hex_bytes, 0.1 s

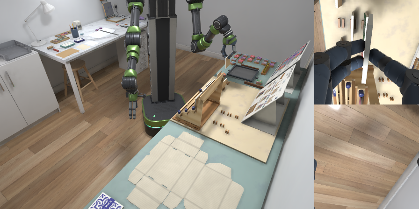R -170 873 1054, -1 98 -19, -7 -19 -98, 126, tips 0 -75 146, 12 74 147, -12 74 147. L 475 646 1356, 7 100 -6, 81 -9 -58, 2, tips 0 10 145, 12 -9 147, -12 -9 147. Base. Camera 914, -2 61 79, 100 3 0

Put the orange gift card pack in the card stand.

7FC8028038008008000008008008008008008008008008006E37B78287A37F77FFFFF800800800800800800800800800800800800
